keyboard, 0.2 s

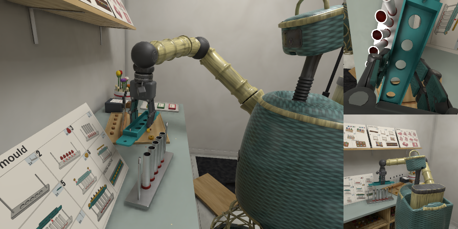R -89 267 638, -1 100 0, -98 -1 22, 50. Base. Camera 474, 3 35 94, 100 -8 0

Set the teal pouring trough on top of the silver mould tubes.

> d3 r2 s23 e1 x8
